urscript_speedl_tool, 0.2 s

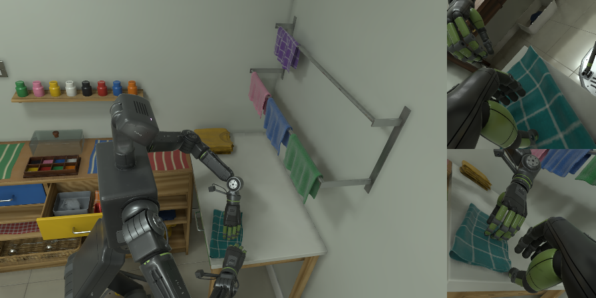R 144 1152 798, 16 81 56, 21 -59 78, 23, tips 15 28 125, 21 66 125, 4 66 125, -13 66 122, -28 69 110. L 127 1189 956, 0 100 0, 5 0 100, 55, tips 15 -12 124, 21 -82 125, 4 -83 125, -13 -82 122, -28 -85 109. Base. Camera 1383, 6 60 79, 100 -10 0

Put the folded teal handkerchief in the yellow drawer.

speedl(in_tool([0.000, 0.000, 0.000, 0.00, 0.00, 0.00]), a=5) # right
rq_move(193) # right
set_thumb([0.000, 0.000, 0.000]) # right
set_index([0.000, 0.000, 0.000]) # right
set_middle([0.000, 0.000, 0.000]) # right
set_ring([0.000, 0.000, 0.000]) # right
set_little([0.000, 0.000, 0.000]) # right
speedl(in_tool([0.001, 0.002, 0.017, 0.00, 0.00, 0.00]), a=5) # left
rq_move(107) # left
set_thumb([0.000, 0.000, 0.000]) # left
set_index([0.000, 0.000, 0.000]) # left
set_middle([0.000, 0.000, 0.000]) # left
set_ring([0.000, 0.000, 0.000]) # left
set_little([0.000, 0.000, 0.000]) # left
set_base([0.000, 0.000, 0.00])
